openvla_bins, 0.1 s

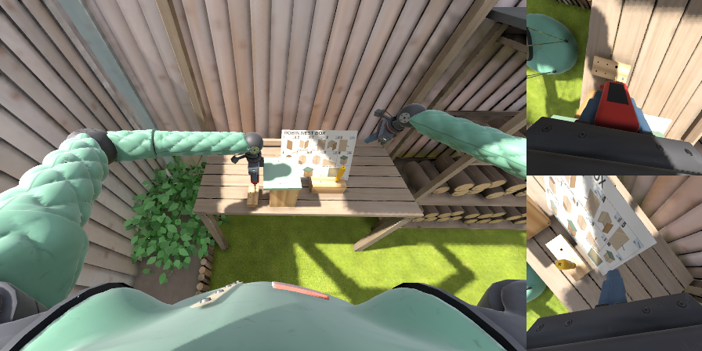R 514 -172 863, -24 26 93, 45 -82 35, 0. L -41 -3 870, 1 61 79, 0 -79 61, 42. Base. Head 0 52. Camera 1644, 0 -61 -79

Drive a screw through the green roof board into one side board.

128 128 128 128 128 128 0 128 128 128 128 128 128 76 128 128 128 128 128
